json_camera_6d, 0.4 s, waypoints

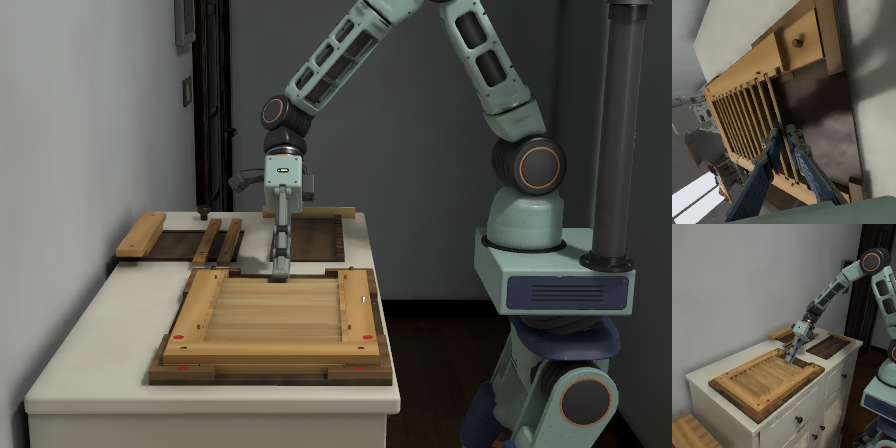R -86 71 1499, 0 90 -44, -2 44 90, 13. Base. Camera 480, 1 -97 -25
{"arm": {"position": [-0.086, 0.071, 1.499], "rotation": [-1.000, -0.009, -0.016, -0.018, 0.444, 0.896], "gripper": 0.013}, "base": [0.000, 0.000, 0.000]}

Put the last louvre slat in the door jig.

{"arm": {"position": [-0.084, 0.023, 1.552], "rotation": [-1.000, -0.009, -0.015, -0.018, 0.395, 0.918], "gripper": 0.013}, "base": [0.000, 0.000, 0.000]}
